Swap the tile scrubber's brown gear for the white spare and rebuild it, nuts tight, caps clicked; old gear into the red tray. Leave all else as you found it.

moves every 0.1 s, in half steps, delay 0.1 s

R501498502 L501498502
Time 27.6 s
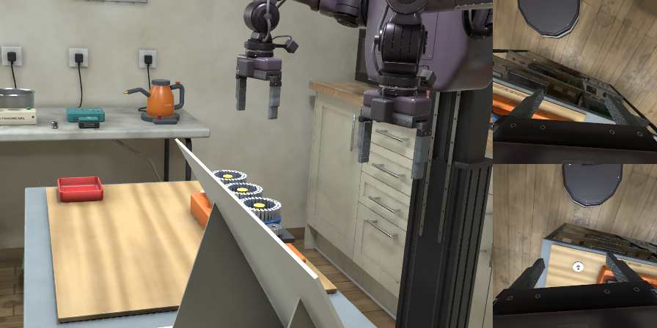C514 R507560606500600500559500420110e496479677 L564565512500600500559500420110e635484499

B502503498
B507510492
R502500499 B515521483
B522531476
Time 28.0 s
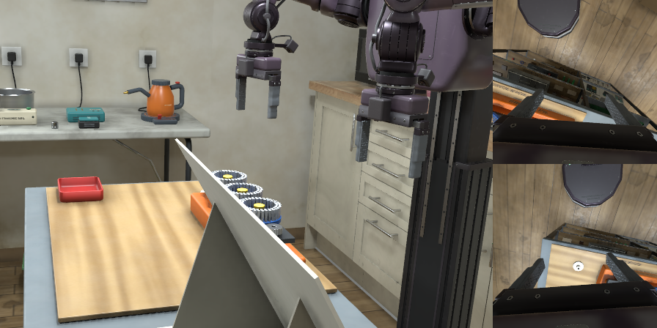C514 R507560605500600500557500418110e498479675 L561564509500600500557500418110e631484493

B528538470
B532544465
B535549461
B537550460
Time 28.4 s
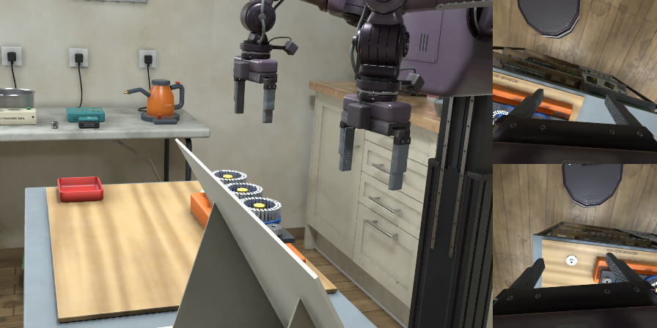C514 R505560591500600500548500413110e503479663 L548565490500600500548500413110e616484468

B537549460
B535547462
B532544465
B527537470
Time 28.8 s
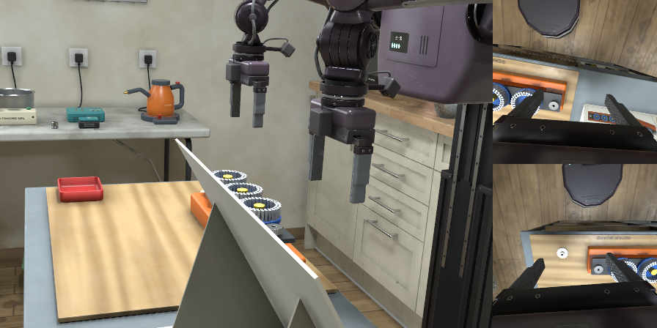C514 R500560578500600500538500407110e507479650 L531565473500600500538500407110e597484443

B521529476
B514520484
B507511492
hold
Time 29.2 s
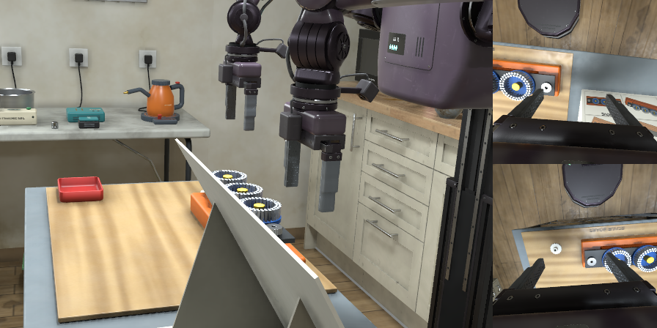C514 R498560573500600500533500406110e509479645 L523565466500600500533500406110e587484433

hold
hold
hold
hold
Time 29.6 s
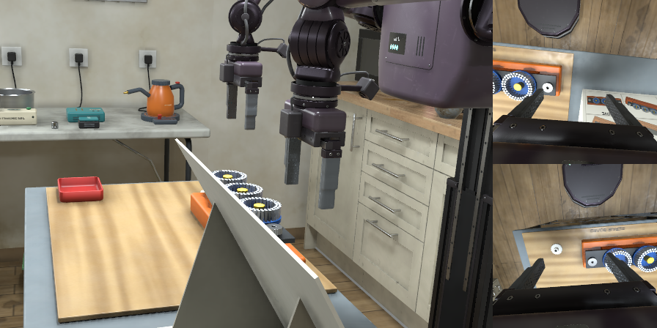C514 R498560573500600500533500406110e509479644 L524565467500600500533500406110e587484433

hold
hold
hold
L504498503
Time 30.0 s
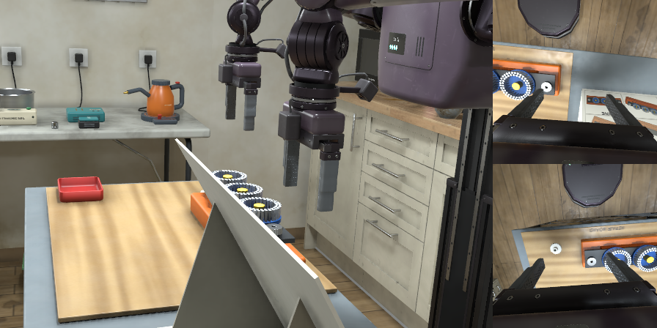C514 R498560573500600500533500406110e509479644 L524565466500600500533500406110e587484433

R503498501500500500460 L501498502500500500460
R499500485500500500460e492490481 L494500515500500500460
R496500463500500500460e486470457 L485500535500500500460e466482516
R496500463500470500500e495446453 L485498535500530500460e466456521
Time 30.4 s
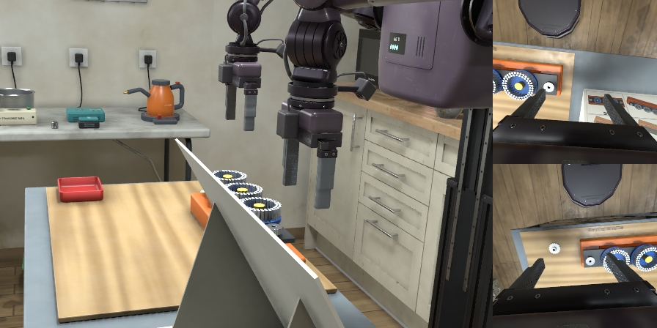C514 R498560569500600500533500406106e507476640 L522565470500600500533500406089e584482434

R499500482500426500460e504446470 L493498517500574500460e482444521
R504498498498400501460e507468487 L503498505500600500460e493462513
R505498502498392501460 L505496502501608502460
R499500482500412500460 L495498521501588502462
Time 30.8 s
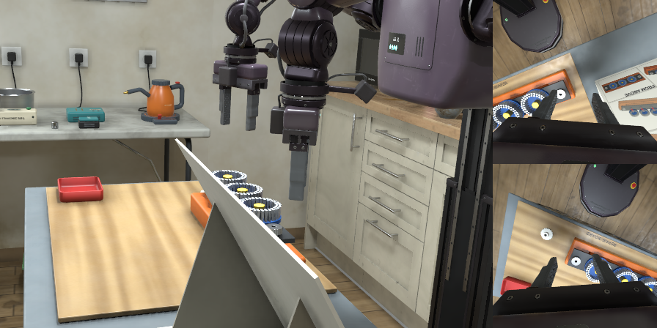C514 R497560567500600500585500447048e508468636 L521565472500600500466500406047e582474437

R494504451500444500500e486490444 L478500548500556500500e453486527
R491510432500464500500e482492428 L469504565499538498500e437484539
R490516431500468500500e481500424 L467506570500532500500e438492541
R492524434498468501500e483506427 L470510571501532502500e440498541
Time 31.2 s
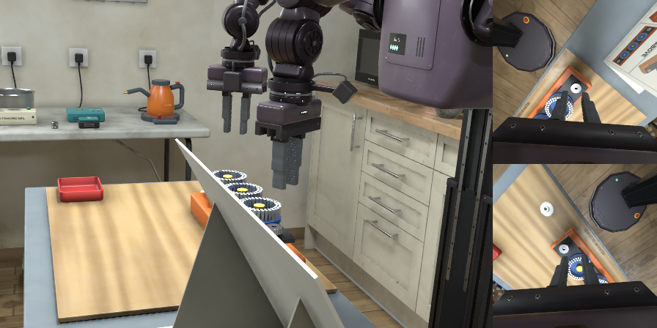C514 R495562553500600501598500480023e505466622 L515566484501600500435500424023e571471444

R496532438498470501500 L474516569501532502500
R497538452498470501500 L479524557500532500500
R499540469500470500500e487530459 L483530544500532500500
R499536482500470500500 L489528526500530500500
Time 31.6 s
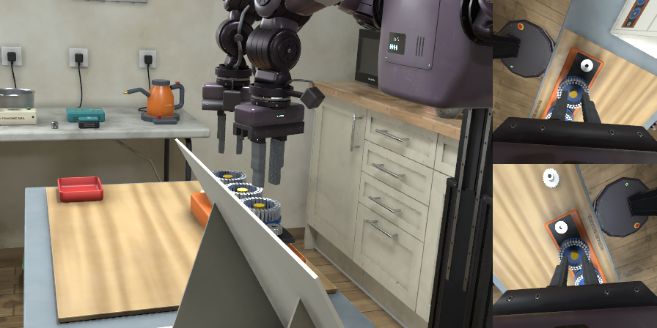C514 R494571542501600501600499504023e502471610 L509571497501600500418501443023e560473452

R501528493498470501500 L496524514499530503500e484518509
R502516499498470501500 L501518506501532502500
R503508501498468501500 L503508501500532500500
R502504499498476501500 L503502501500522500500
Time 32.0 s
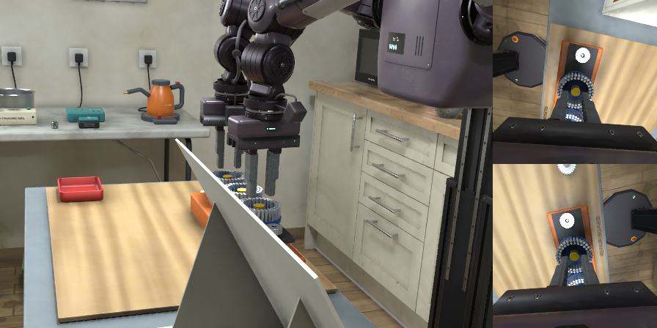C514 R494575541500600500596500528023e502472608 L508575498500600500407500464023e558475453

L501500502500510500500
hold
hold
hold
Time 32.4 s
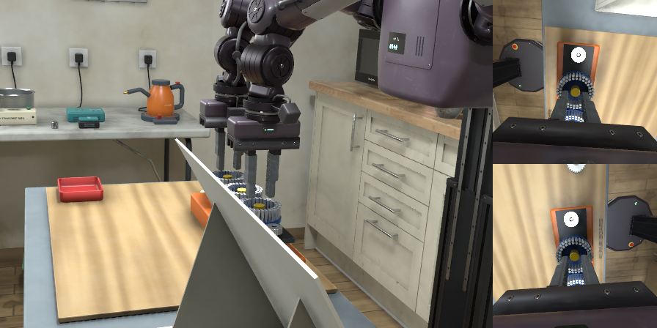C514 R494576541500600499595500532023e502472608 L508576499501600500405501469023e558475453

hold
R504498503
L505498502
R504496503
hold
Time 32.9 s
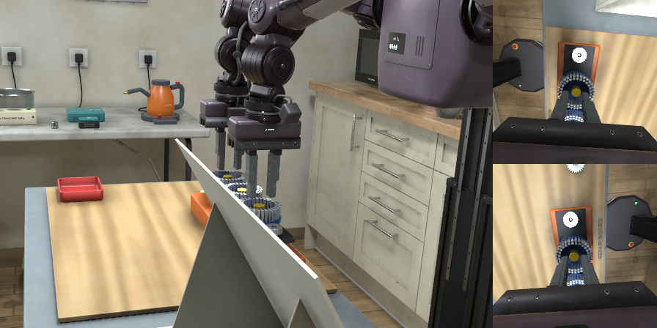C514 R494575541500600499595500532023e502472608 L509576499501600500405500468023e558475453

hold
R503502501 L501500502
R500516500 L500514500
R499530498501500502500 L500528500
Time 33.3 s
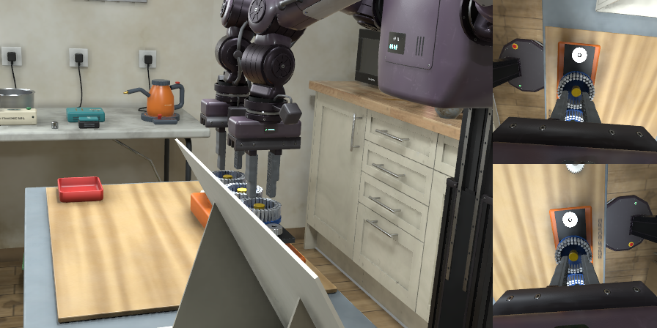C514 R494577541500600499595500532023e501473608 L508577499500600500405500468023e558475453

R499530498 L500528500501500502500
R502520499500500500477 L500518500499500503477
R503510501 L503510501
L504502503500500500500
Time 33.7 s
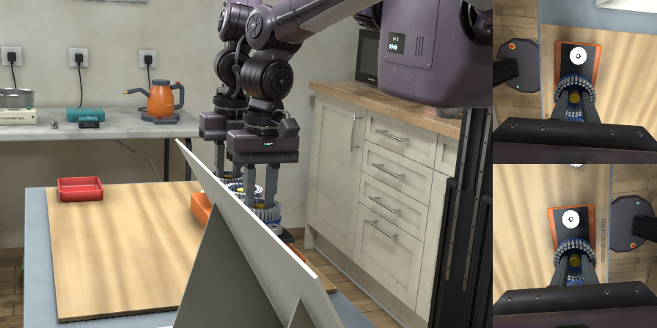C514 R494582541500600500595500532023e501476606 L508582498500600500405500469023e556478453

hold
hold
hold
L503500501
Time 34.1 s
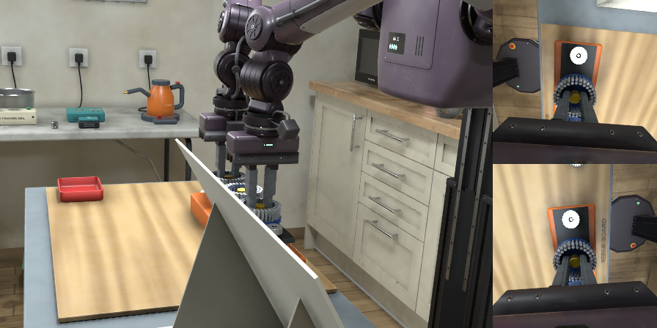C514 R494582541500600500595500532018e501476606 L508582498500600500405500469017e556478453

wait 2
R503506501 L503490501
R503512501 L504480503
R503514501 L504482503
hold
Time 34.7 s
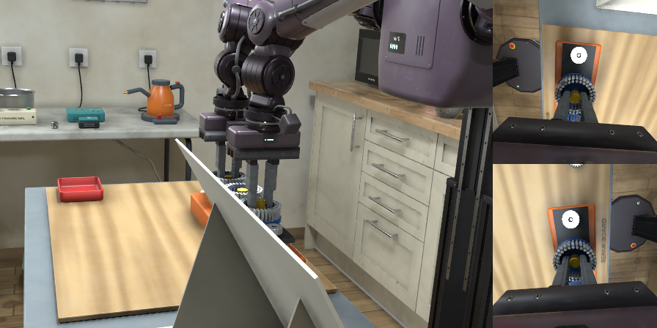C514 R494582541499600500595501532018e501476606 L508579499499600500405499468017e557477453

hold
hold
hold
L500486500
L495472498
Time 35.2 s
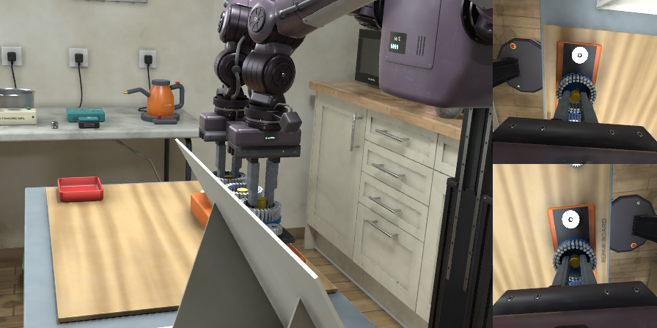C514 R494582541500600500595500532018e501476606 L509579499500600500405500469017e557477453

L465470494e490482519
L433476489
L413496486
L408518486
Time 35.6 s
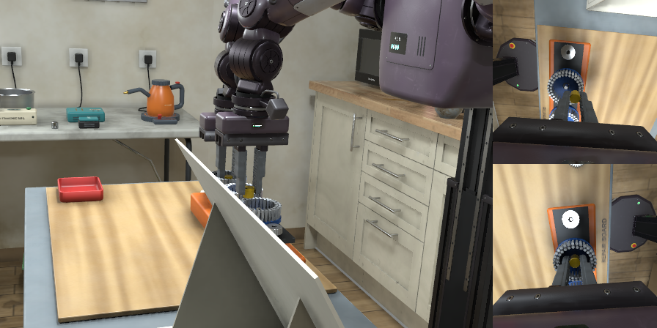C514 R494582541499600500595501532018e501476606 L498573497500600500405500469017e553475459

L415542487
L427558487
L446576488
L463586490
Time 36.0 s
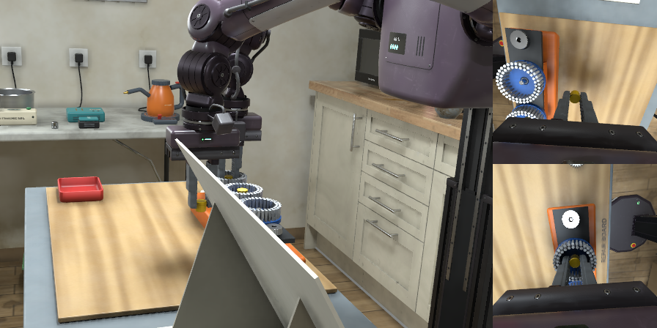C514 R494582541500600500595500532018e501476606 L480584494501600500405501469017e543485470

L479580495e479554536
L493564499e486546524
L500542500e492540511
L504526498500500500515e498528508
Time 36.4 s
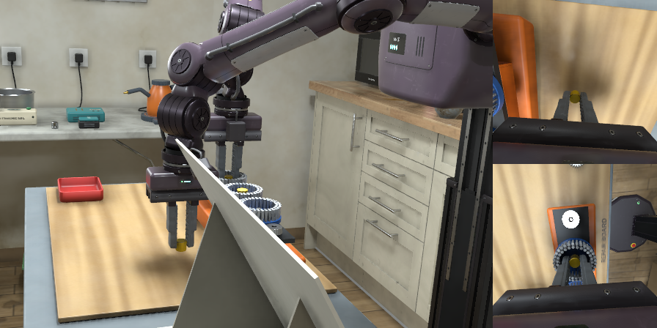C514 R494582541500600500595500532018e501476606 L476600493500600500405500469017e541495475

L504512498e499516507
L503504501
hold
L502500499
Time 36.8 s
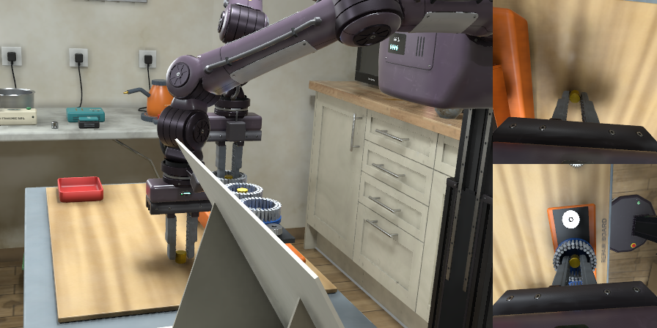C514 R494582541500600500595500532018e501476606 L476602493500600500405500469032e540497476

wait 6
L502500499
hold
hold
L502480499
L502458499
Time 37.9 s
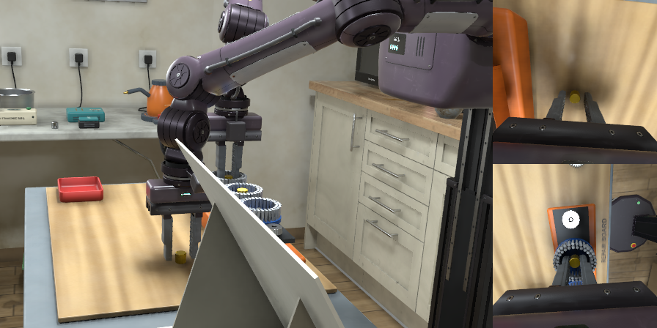C514 R494582541500600500595500532018e501476606 L476602493500600500405500469032e541496475

L507434501
L517418502500500500540
L534414504500500500540
L551422506500500500540
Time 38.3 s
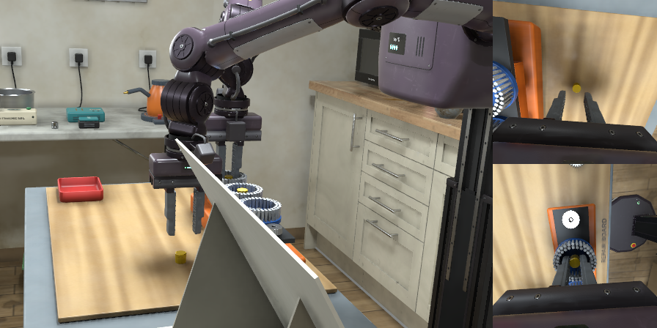C514 R494582541500600500595500532018e501476606 L479586493500600500405500469032e544485468

L569440510500500500540e536454453
L582456513500500500540
L590474515502500499529
L590488515
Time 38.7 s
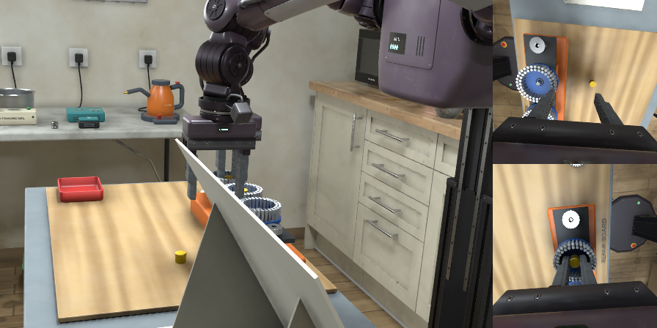C514 R494582541500600500595501532018e501476606 L494574496499600500405498469082e554477456

L570506512
L545518507
L522516504
hold
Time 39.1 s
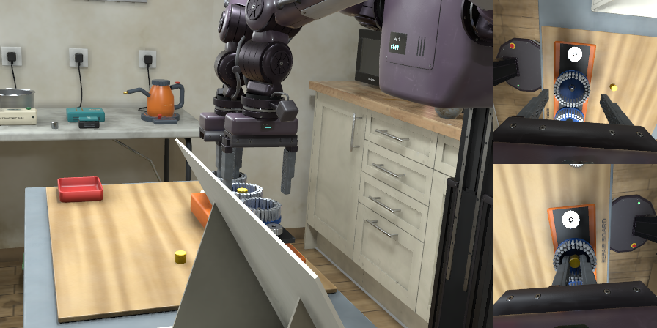C514 R494582541499600500595501532018e501476606 L508575498499600500405499469092e558479451

hold
hold
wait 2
L500502500
hold
